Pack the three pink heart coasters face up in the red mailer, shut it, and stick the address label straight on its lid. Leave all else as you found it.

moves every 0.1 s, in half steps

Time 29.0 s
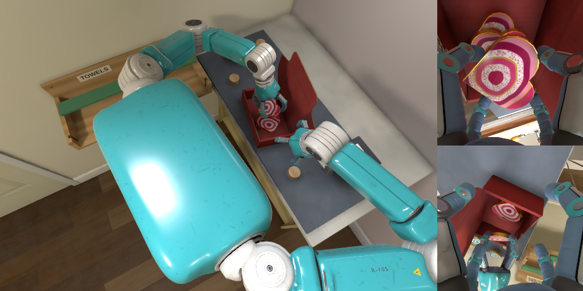C568 R560660311506593537401500515098t500444623i556500623m500556623r444500623e599612237 L547678357534592479547503588073t500545623i544500623m500458623r457500623e478650414

R511474443506484497500
R505484471
R500494490500498500500
L500498500
R500498500
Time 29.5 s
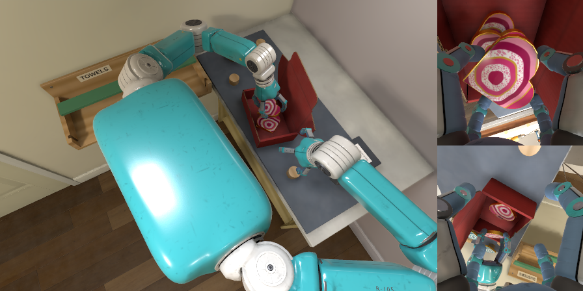C568 R561658306504592539400500510098t500444623i556500623m500556623r444500623e599610226 L547678357534592479547503588073t500545623i544500623m500458623r457500623e478650414

R503496504t500507500i495500500m500495500r505500500 L500498498i481499497m501518497r518499497
R513492516502498500500t500513500i488500500m500488500r512500500 L501504496505500507500i481499497m501518497r518499497
R529488533i488500500m500488500 L505510493509500515500i481499497m501518497r518499497
R544482551504496499500t500499500i497500500m500498500r502500500 L508516490514500522500i481499497m501518497r518499497
R553476565506494497500t500501500i493500500m500494500r506500500 L510522488517500527500i481498497m501518496r518498497
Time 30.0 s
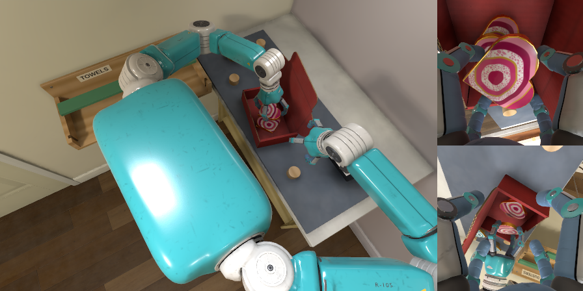C568 R569655315504591541400501507080t500453623i546500623m500546623r453500623e599611228 L548682356522597486547502588073t500545623i544500623m500458623r457500623e484649411

R558474568507494497500t500499500i497500500m500497500r503500500 L510528488518500529500i481498497m501518496r518498497
R557476564506494499500e500500531 L508536488517500527500i481498497m502518496r518498497
R547480552506494499500t500501500i498500500m500498500r502500500e499496525 L504546491515500524500i481498497m502518497r518498497
R531484537t500506499i491500499m500491499r509500499 L501550496512500518500i481498497m502518497r518498497
R514490518t500503500i500500501m500500499r501500500 L500542498508500509500i481498497m502518496r518498497
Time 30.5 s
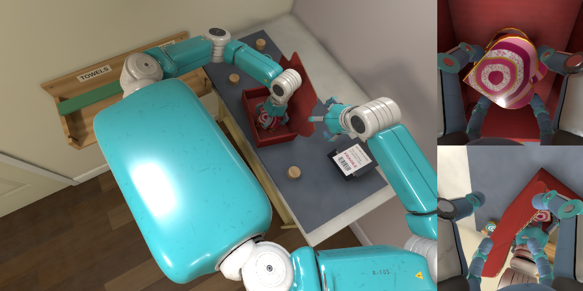C568 R581651329502589545400501503072t500456623i540500623m500541623r459500623e599610236 L549693354501600499547500588073t500545623i544500623m500458623r457500623e496649402

R503496504502500498500t500504499i496500499m500496499r505500499 L500526498502500502500i481498497m502518496r518498497
Rt500500501i504500500m500504500r496500500 L498510498i481498497m502518496r518498497
Rt500499500 L498500498i481498497m502518496r518498497
Li481498497m502518496r518498497
Li481498497m502518496r518498497
Li481498497m502518496r518498497
R498496498 Li481498497m502518496r518498497
